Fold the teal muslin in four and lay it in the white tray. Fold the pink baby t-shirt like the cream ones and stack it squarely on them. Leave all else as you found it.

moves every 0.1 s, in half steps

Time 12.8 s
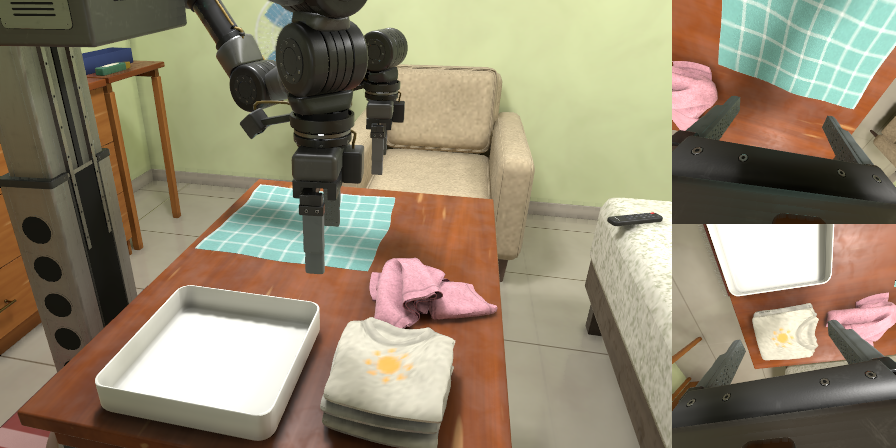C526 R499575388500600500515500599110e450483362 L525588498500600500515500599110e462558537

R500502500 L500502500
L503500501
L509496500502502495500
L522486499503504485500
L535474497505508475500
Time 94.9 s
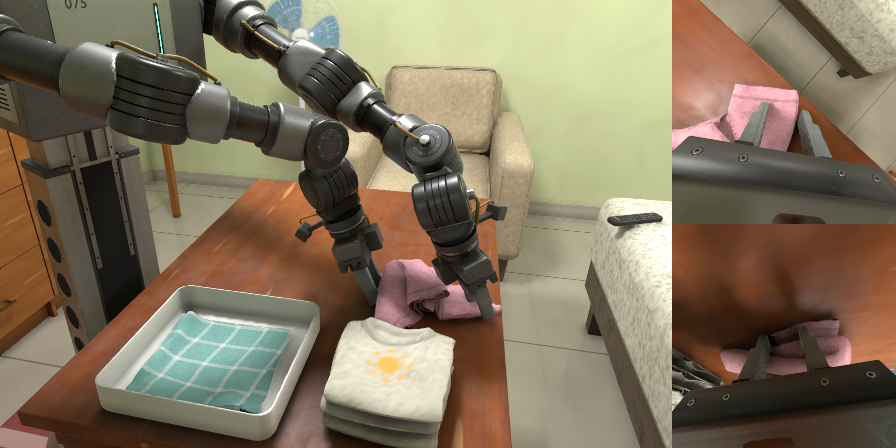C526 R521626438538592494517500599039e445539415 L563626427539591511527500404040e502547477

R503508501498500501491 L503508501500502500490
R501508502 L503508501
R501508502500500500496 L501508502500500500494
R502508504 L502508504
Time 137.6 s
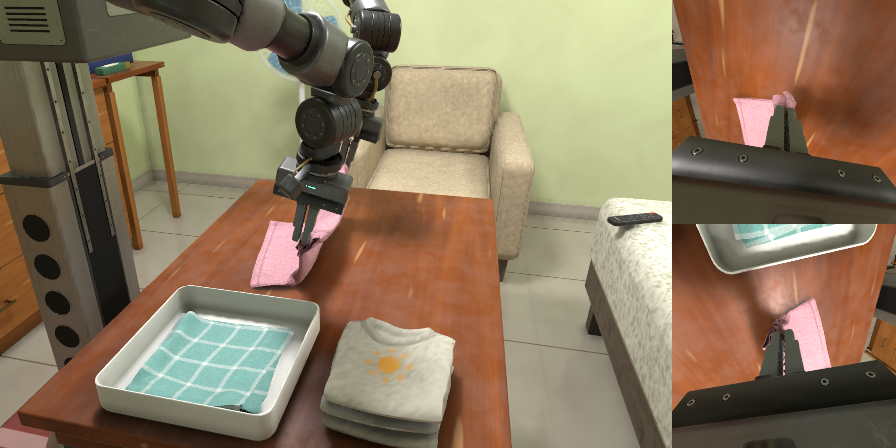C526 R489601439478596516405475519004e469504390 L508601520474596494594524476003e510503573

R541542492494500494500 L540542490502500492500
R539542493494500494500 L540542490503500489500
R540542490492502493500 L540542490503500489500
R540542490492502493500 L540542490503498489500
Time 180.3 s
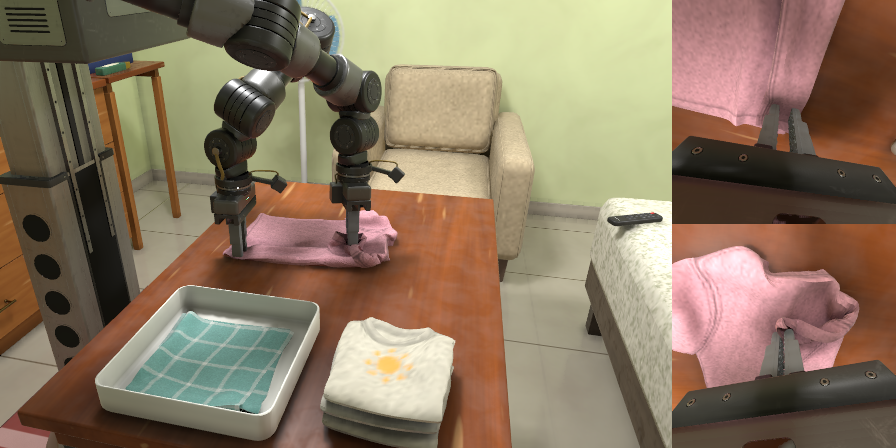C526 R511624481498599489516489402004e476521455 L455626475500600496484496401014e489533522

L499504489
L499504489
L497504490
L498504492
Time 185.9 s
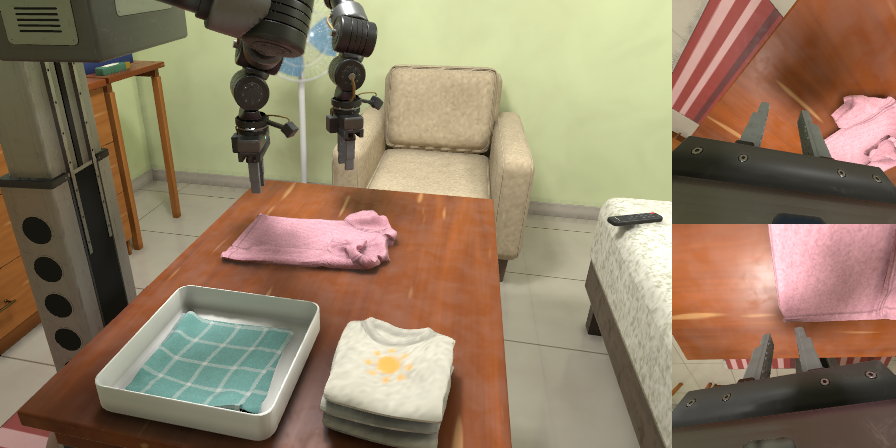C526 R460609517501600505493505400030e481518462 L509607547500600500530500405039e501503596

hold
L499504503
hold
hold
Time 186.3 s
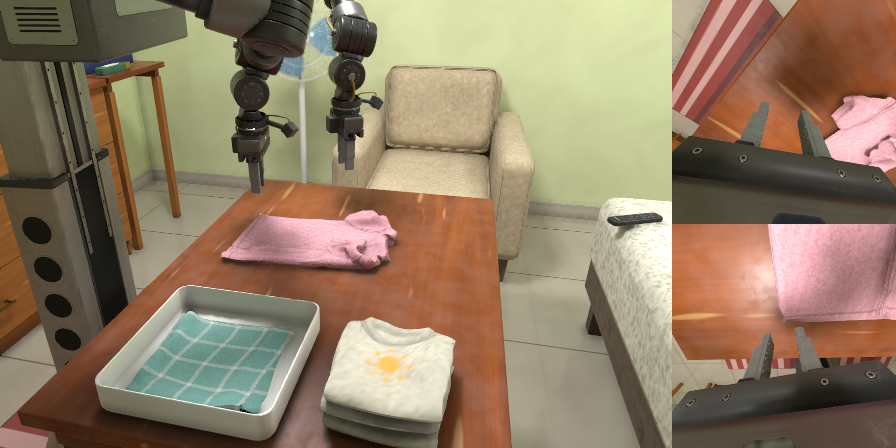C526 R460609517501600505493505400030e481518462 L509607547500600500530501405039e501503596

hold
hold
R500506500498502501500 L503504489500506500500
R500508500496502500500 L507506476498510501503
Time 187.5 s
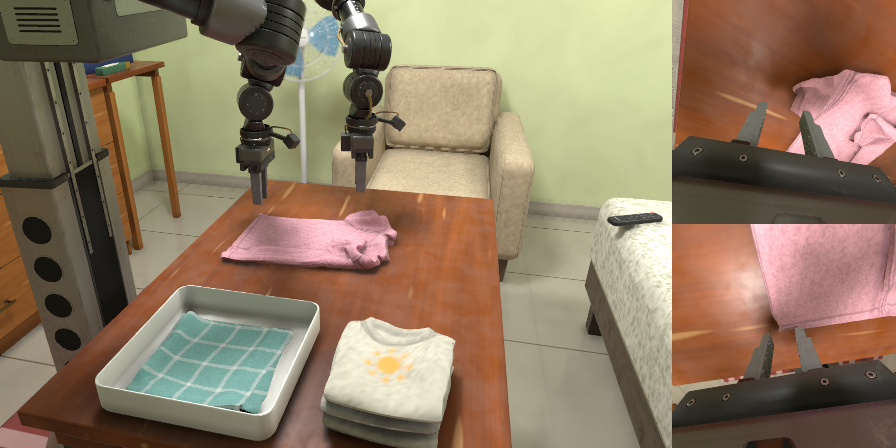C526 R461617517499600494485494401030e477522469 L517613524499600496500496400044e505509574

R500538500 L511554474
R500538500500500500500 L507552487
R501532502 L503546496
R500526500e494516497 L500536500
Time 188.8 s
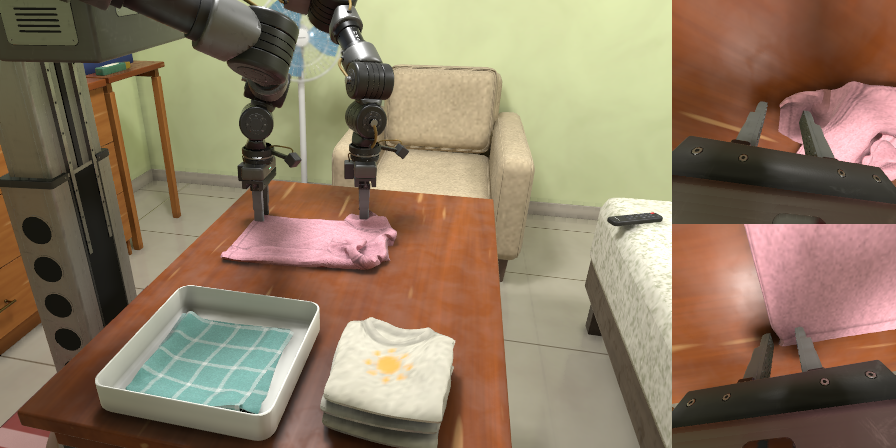C526 R461627517499600494485494401030e474529469 L519626520500600496499496400044e502518567

L500508500
R500506500
R500508500 L500506500
L502506499
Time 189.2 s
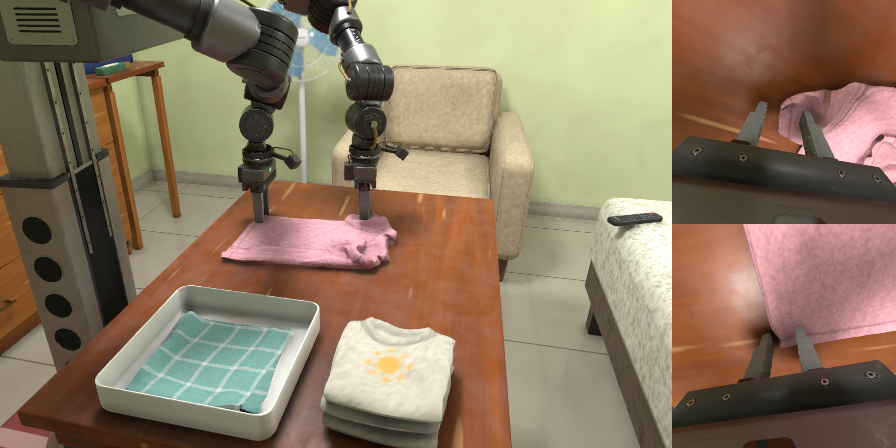C526 R461627517499600494485494401030e473530469 L519627520500600496498496400044e502519566

hold
R500504500 L500504500
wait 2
R500504500500500500496 L500504500500500500494
R499504498 L501504497
R498506496500500500492 L499504494500500500487
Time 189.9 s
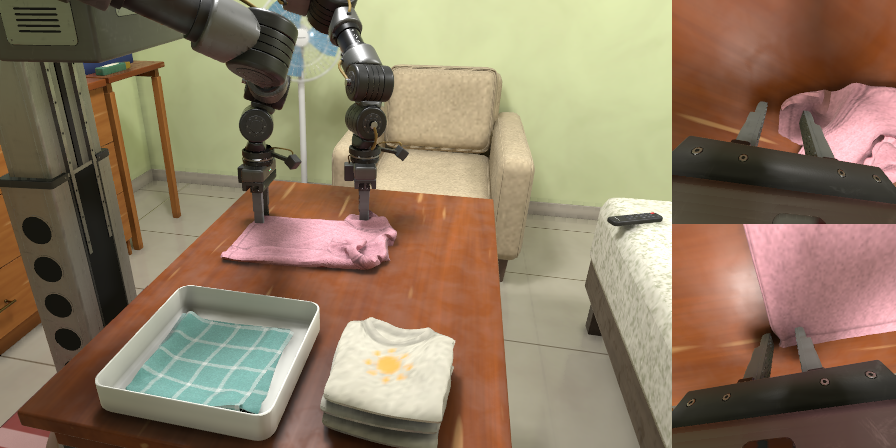C526 R461627517499600494485494401029e473530469 L519627520500600496498496400043e502519566

R500506496 L501504493
R500506496500500500495 L502504495500500500494
R500506496 L501504493
R500506496500500500496 L499506494500500500493
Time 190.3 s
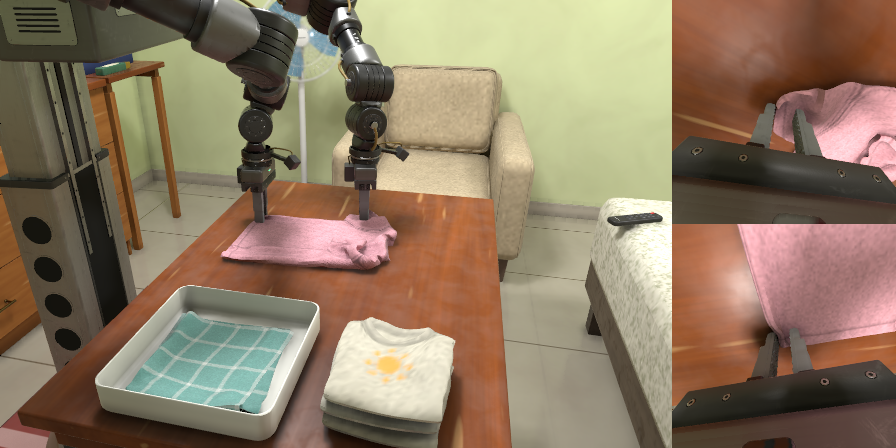C526 R461627516499600494485494401017e474530469 L519627519500600495498495400025e502519565

R500506496 L499506494
R500506496500500500494 L499506494500500500494
R500506496500500500494 L501506493
R500508496 L502508495501500502494
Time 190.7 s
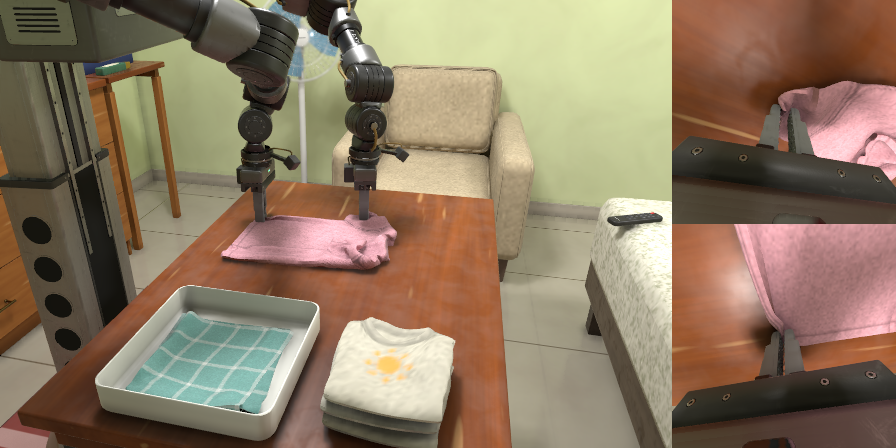C526 R461627515499600494485494401004e474530468 L519627517500600495498495400012e502520564

R500506496501500502495 L501508493500500500494
R499506494 L499508494
L501506493500500500500
R500506496 L500506491
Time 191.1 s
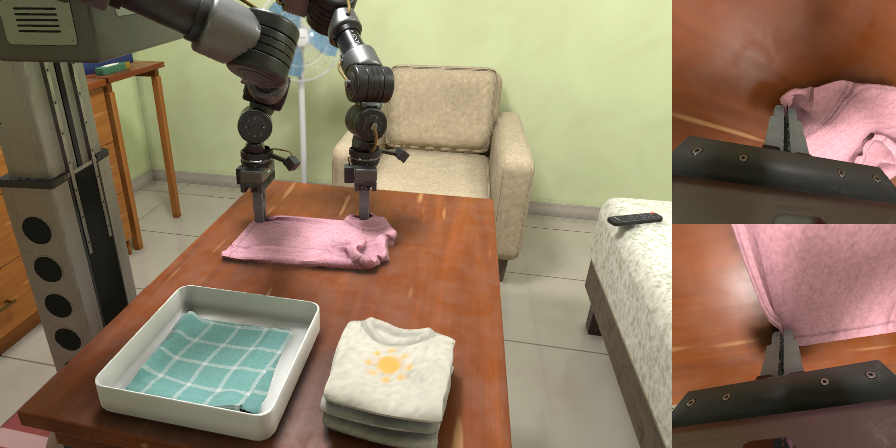C526 R460627514499600494485494401003e474530467 L519627516500600496499496400004e502520563

R500508496
L500508496
R501506497
hold
R501508497
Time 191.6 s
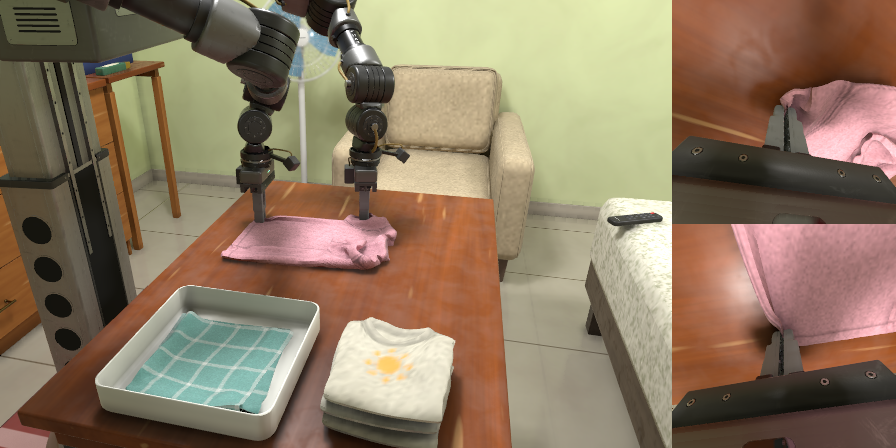C526 R460627514499600494485494401003e474530467 L519627516500600496498496400004e501520562

hold
hold
R501502497504502498500 L500498500
R500494496508502498500 L500490500502500499500
R500486496511500499500 L503480496504500500500
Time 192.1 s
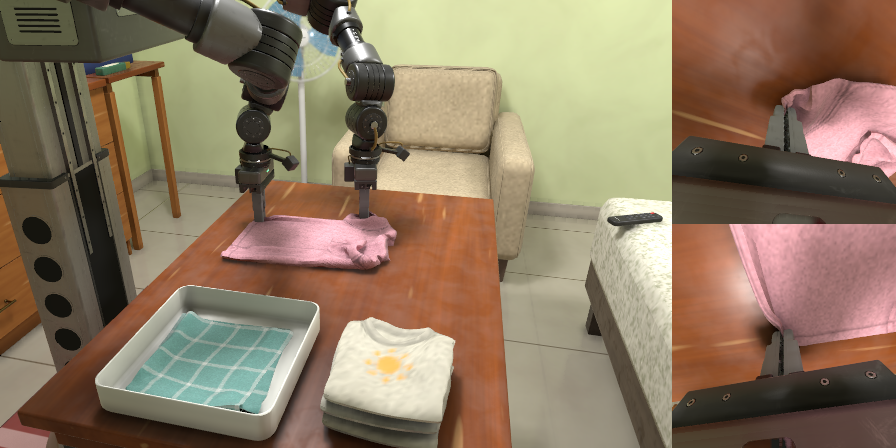C526 R460626513500600498484498401003e475530464 L519625516500600497498497400003e502519563

R500482496514500497500 L500470491504502500500
R498480492517500498500 L498464483504504500500
R497482490517500498500 L495464478504506500500
R498484488515500499500 L496466471504506500500
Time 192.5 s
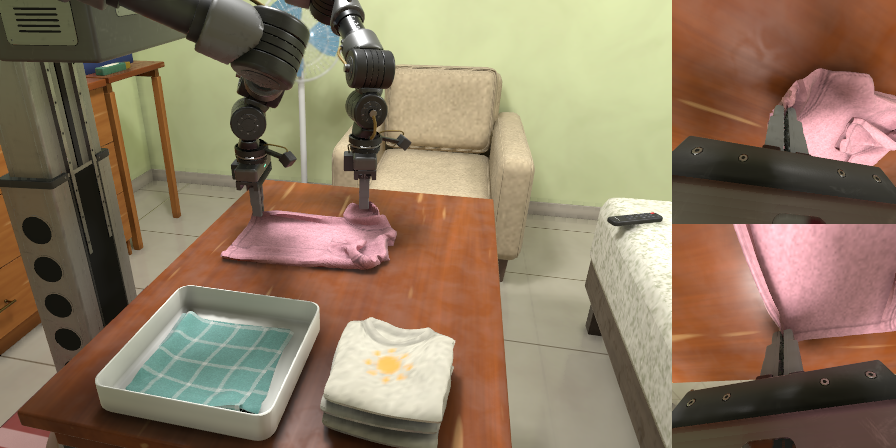C526 R460622512502600509484509402003e478529455 L518618512500600500495500400003e503514560

R499488485515500499500 L495470469504506500500
R499490485517500498500 L495472464504508498500
R499492485516500496500 L493476461504508500500
R496492484516500496500 L494480458504508500500
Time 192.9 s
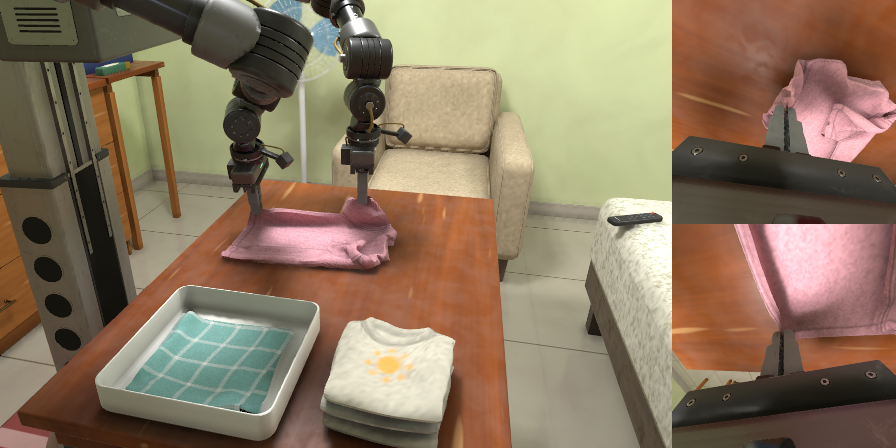C526 R460619508504598520485520403003e480529443 L517611504500600503490503401003e503510552

R496494484515500499500 L495484457504508500500
R496498484515500499500 L493490456504508500500
R497500481517500498500 L492496455504508500500
R497504481517500498500 L493506456504510500500
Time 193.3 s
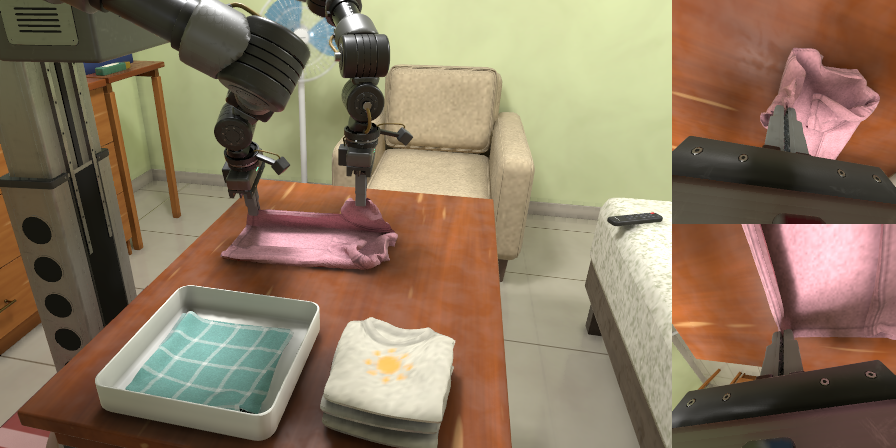C526 R459618505505595531485531406003e479531431 L516609495501600506484506401003e501508542

R497506481515500499500 L493514456504510500500
R495510482514498497500 L493520456504510500500
R498510483514500497500 L495524460504510498500
R499512485512500498500 L496528462502510499500
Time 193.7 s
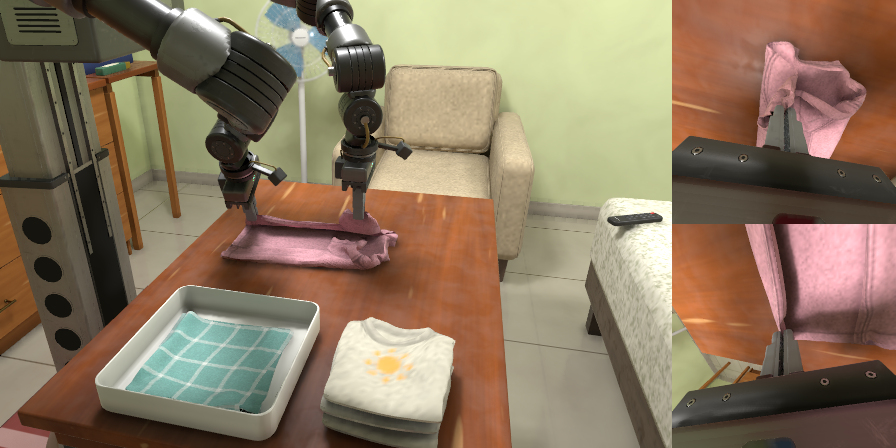C526 R459619501507591540486541410002e475534418 L514613486501600509477509403003e496511529

R498516488512500498500 L495532464503510501500
R499518489511500499500 L497530468503510501500
R497518490509500500500 L497530472502510499500
R498514492506500499500 L498526479502508499500
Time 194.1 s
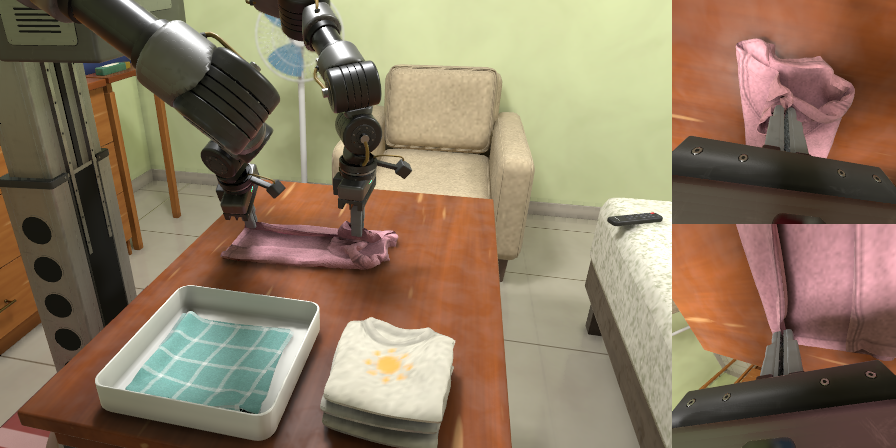C526 R458622499507589546486546412002e470538409 L514618480501599510470510405003e488517518

R500512496504500498500 L496520484500506500500
R499508498504500498500 L500510491
Re504492498 L501506497
hold
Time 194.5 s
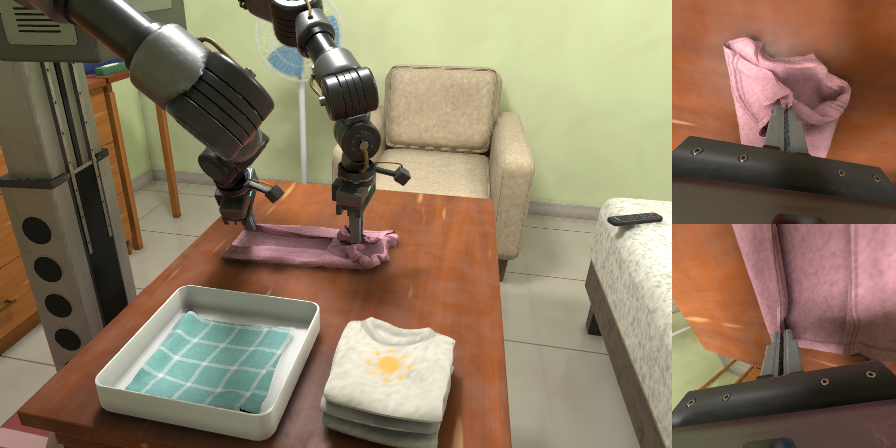C526 R458623498508587548487549414002e468539407 L513621478501599510468510406003e485519515

hold
hold
hold
Le502504504
L502502499e497514504
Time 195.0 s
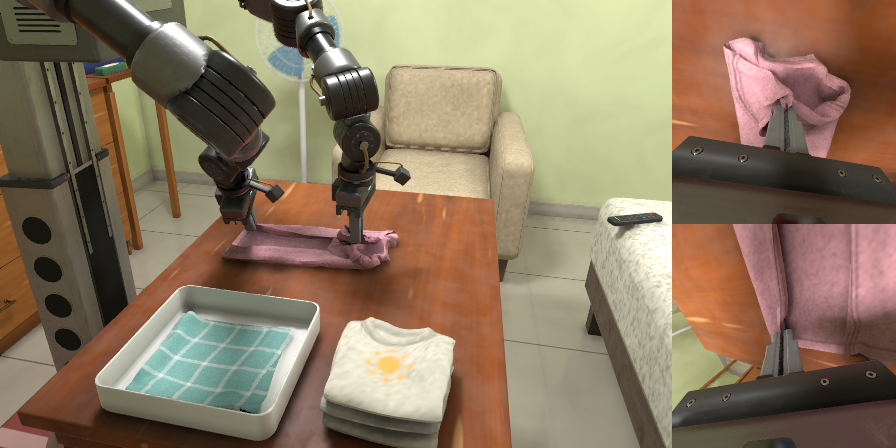C526 R458623498508587548487549414002e468539407 L513621478502599510468510406003e485520515

Le496518505
Le497516504
Le497516504
hold
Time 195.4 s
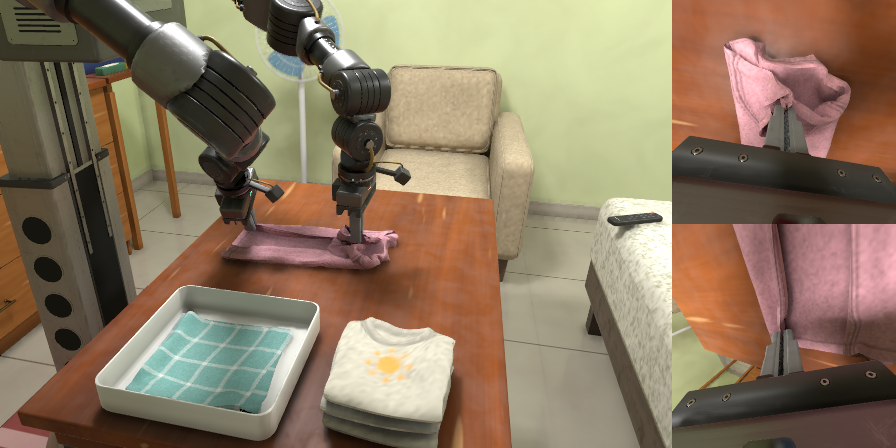C526 R458623498508587548487549414002e468539407 L513621478502599510468510406003e483525516

Le498512505
Le498516510
hold
Le503512510
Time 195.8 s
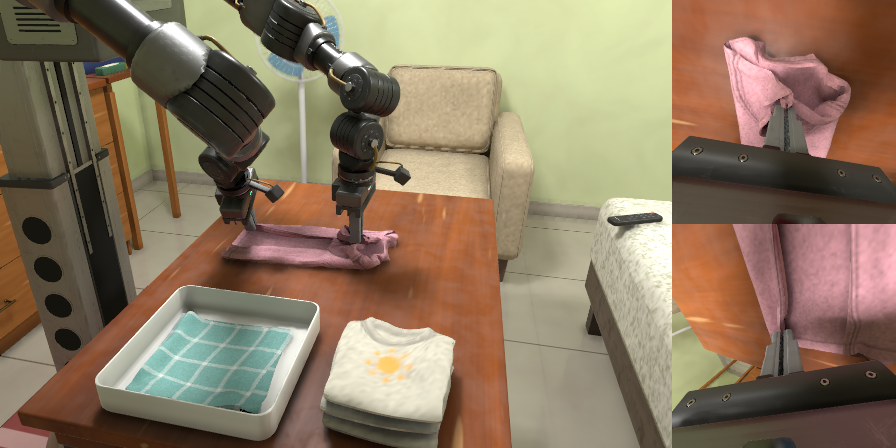C526 R458623498508587548487549414002e468538407 L513621479501599510468510406003e482528517

Le502518517
L500504500e503518519
Le501520520
Le499524519
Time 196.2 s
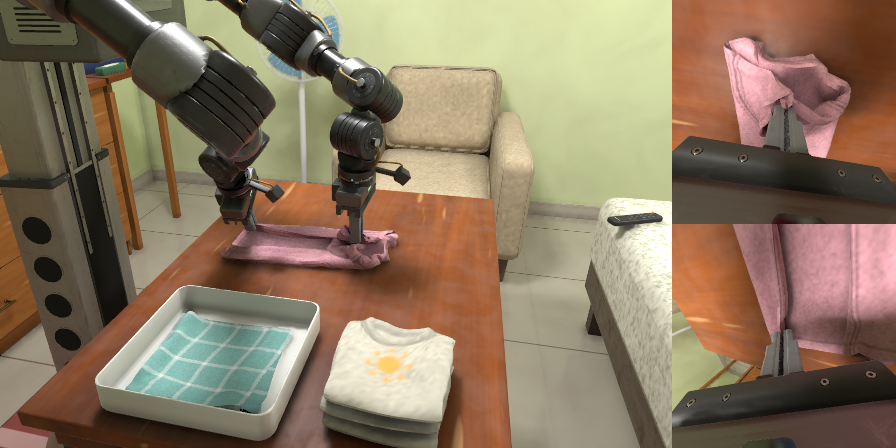C526 R458623498508587548487549414002e468539407 L513621478502599510468510406003e482532520

Le496524518
Le493526517
Le489530517
Le486534516
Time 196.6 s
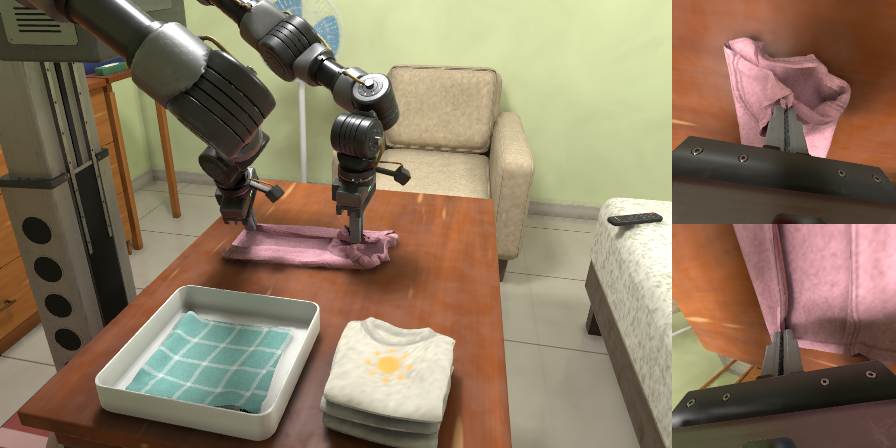C526 R458623498508587548487549414002e468539407 L513621478501599510468510406003e480538524

Le482534514
R499502498 L500506496
R500502496 L501506493
R499504494 L499506489
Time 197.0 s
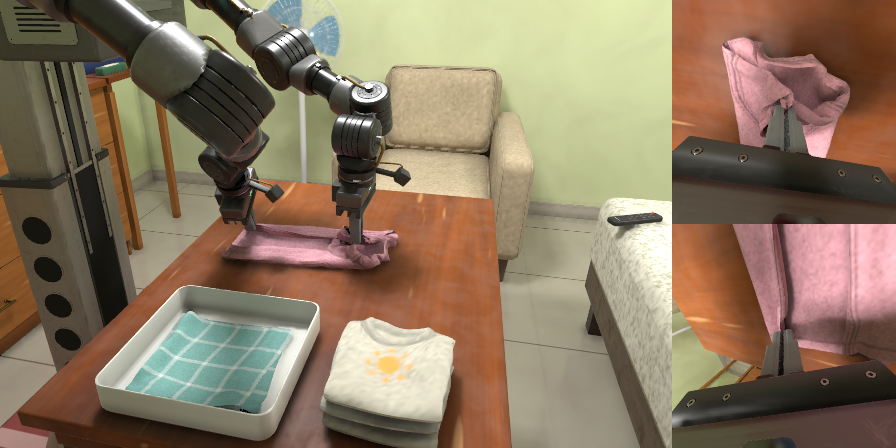C526 R458623498508587548487548414002e468538407 L513621478501599510468510406003e478542525

R499504494500500500513 L500506491500500500519
L499506494
hold
hold
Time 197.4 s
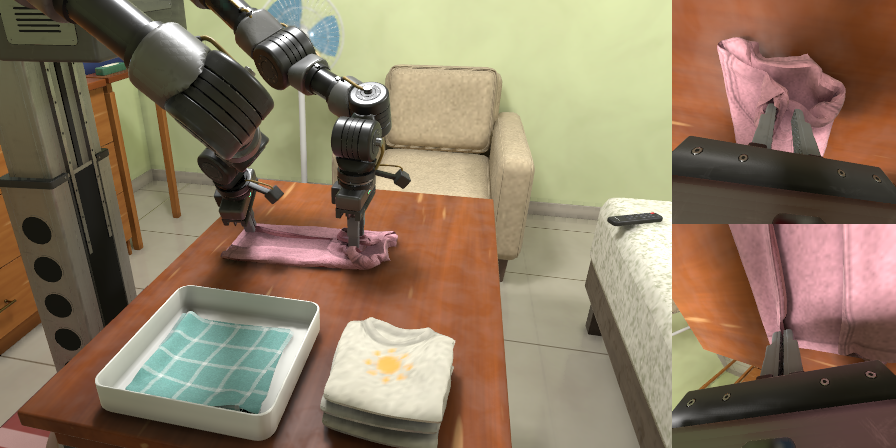C526 R458623497508587548487548414002e468538406 L513622477501599510468510406022e478542524

R500502500
hold
hold
hold
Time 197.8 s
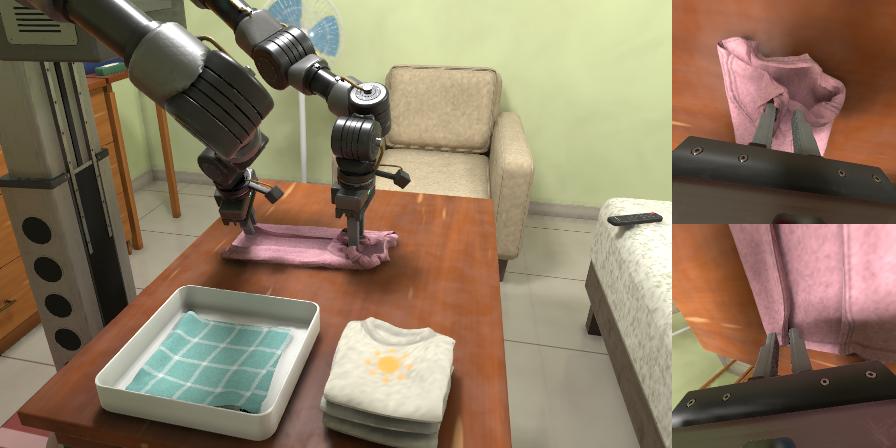C526 R458623497508587548487548414015e468538406 L513622477501599510468510406022e478542524

hold
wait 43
R499498498 L500502496498500501495
R499494494 L500502491496500500491
R500490491 L499502485491500500500
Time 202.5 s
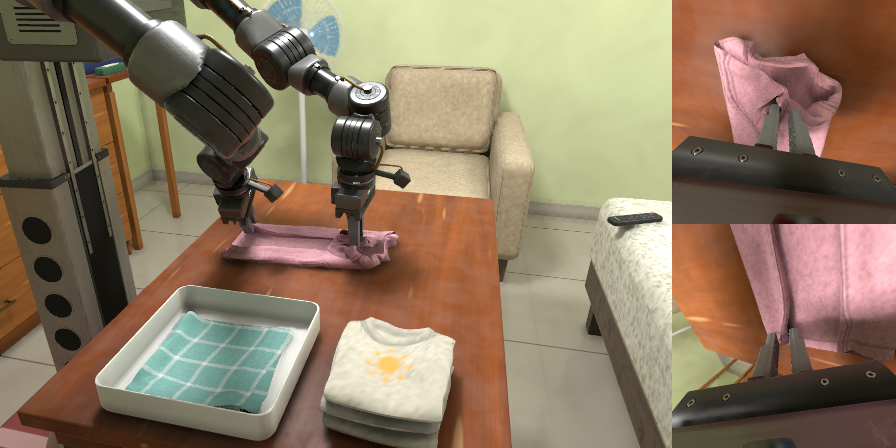C526 R458622496508587548487548414015e468538406 L513621476501600508468508406013e477542524

R499488489 L498502483489500501500
R498482488 L499498480488500502500
R498480488498500501500 L498496479486500503500
R498478488496502502500 L497490481488498502500
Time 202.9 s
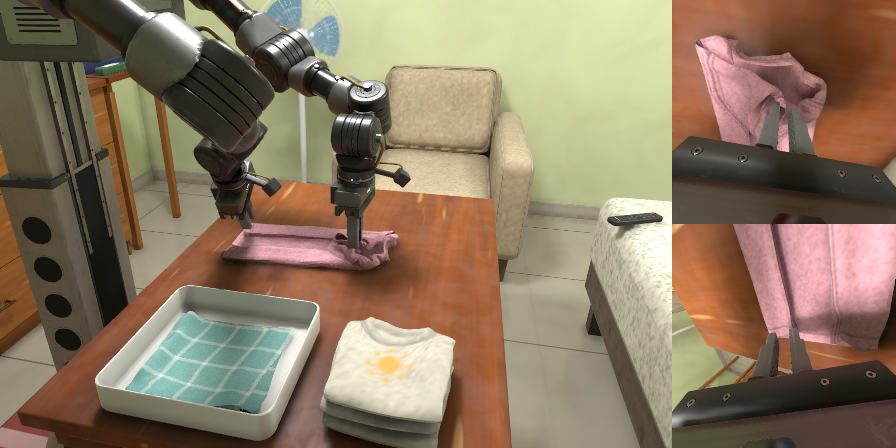C526 R457618494508588547486548413015e469535403 L512620472500600499468499405013e477544526

R498478488496504505503 L496484488491496500503
R500476487496504505500 L496480493494496501500
R499476485494506506500 L496478497496494502500
R496478484494508506500 L498476501496494502500
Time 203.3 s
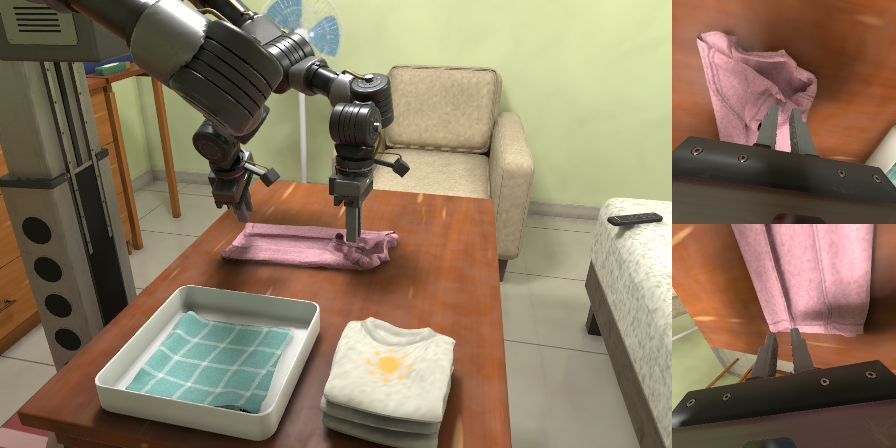C526 R457612491507590544481544412018e472530403 L511615470499600494472494404016e477545528

R497480486493508504500 L496476502498494501500
R500488491495504503500 L498486501500496500500e510488497
L499496498e520476499
Le528468501
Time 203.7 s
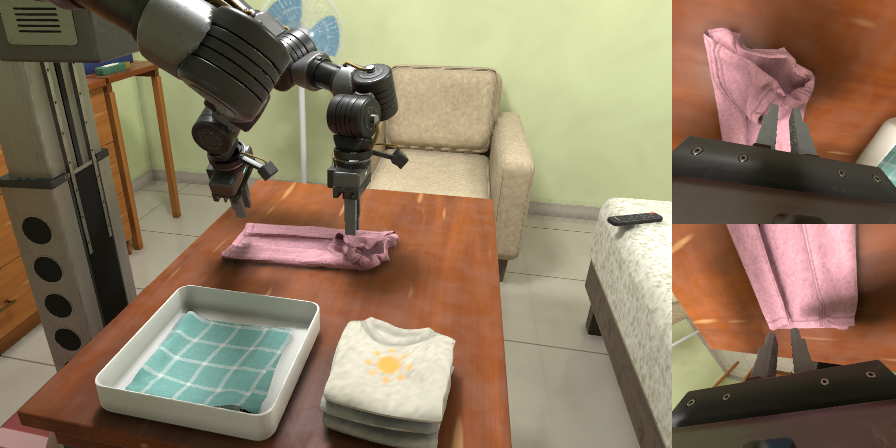C526 R457610489506591541478541412018e474526404 L511612470500600494474494404016e479543528

Le528464501
Le526464502
Le523466501
Le523466501
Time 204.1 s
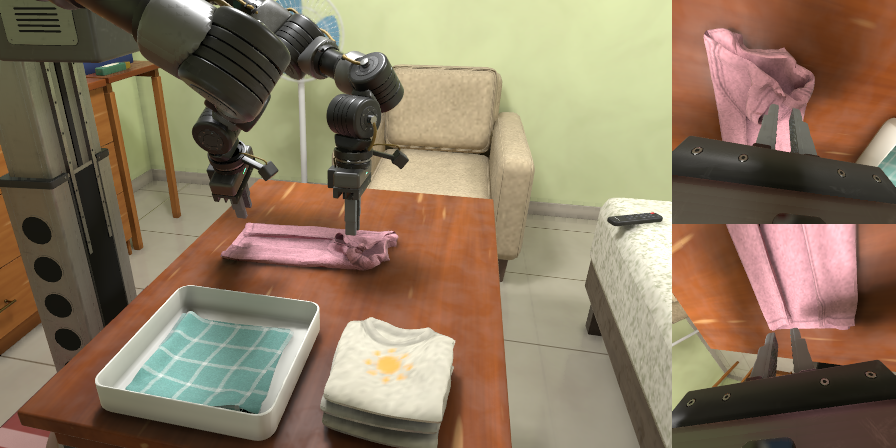C526 R457610489506591541478541412018e474526404 L511612470500600494474494404016e484537528

Le522466502
Le521464500
Le521464500
Le520464499
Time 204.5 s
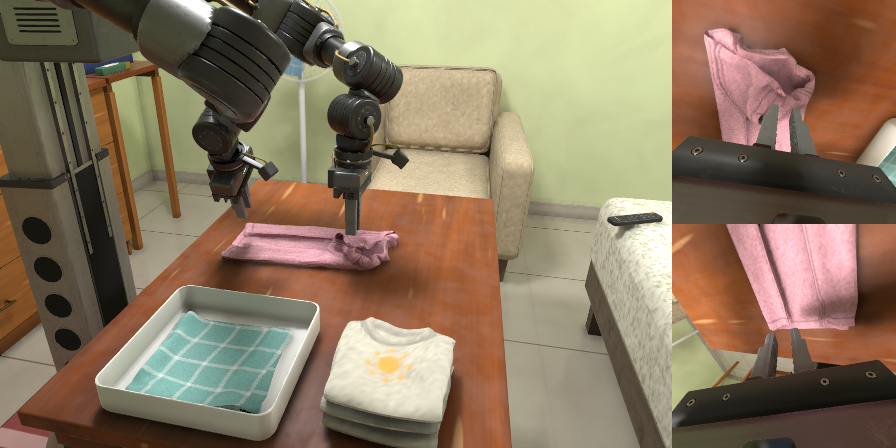C526 R457610489506591541478541412018e474526404 L511613471500600494474494404016e488530528

Le518462500
Le517460498
L500502500e517460498
Le516460496
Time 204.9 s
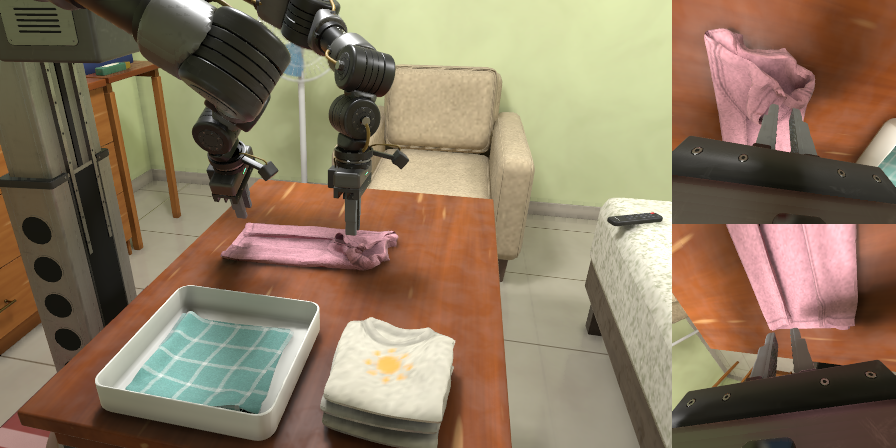C526 R457610489506591541478541412018e474526404 L511613471500600494474494404016e491523527

R499500498 L500498500500498500500e514460497
R498492492497504504500 L499488503500496500500e514468506
R497486486494510506500 L496478505498494501500e517476516
R499484485494510506500 L497476506499492503500
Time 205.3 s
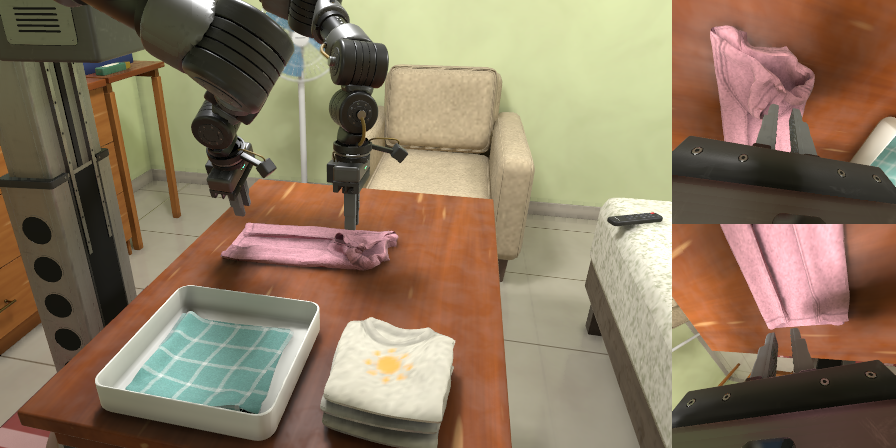C526 R456607487506592538473538412018e475524404 L510609471499600493477493403016e493518528

R498484488495508503500 L497478506501492502503
R498488488495506503500 L497484504500494500500
R497492490497506504500 L498488501500496500500
hold
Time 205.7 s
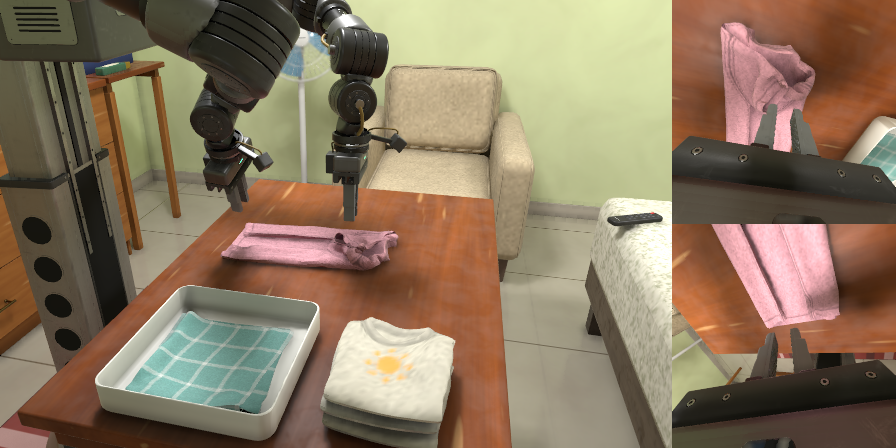C526 R456605485505593536469536412018e477520405 L510606472499600494481494402019e495516530

hold
hold
hold
R500500496496506502503 L494500506500494500500
R498496492496512505500 L487496514498486501500
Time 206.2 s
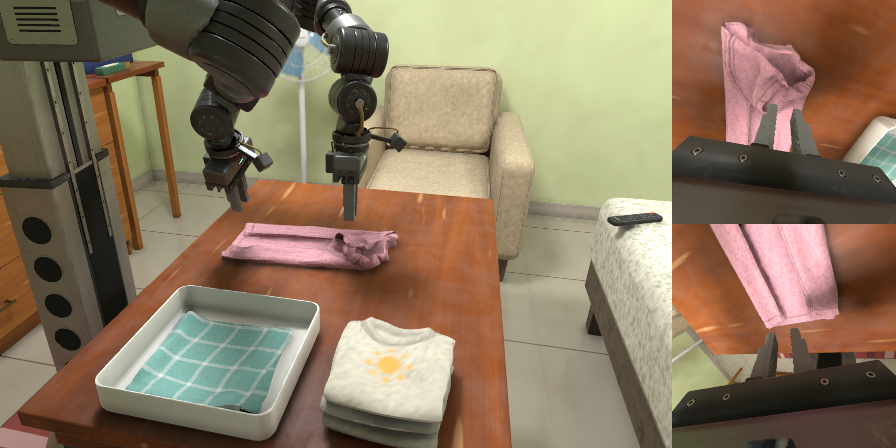C526 R456604484505593535467535412018e478520406 L509605472499600494483494402019e495516531

R499494489497518506500 L483492523499480503500
R498492488497522506500 L481490528499474503503e518492538
R498488483496528509500 L477486530499470503500e521484543
R496488480494530510500 L472486533497466504504e522480545
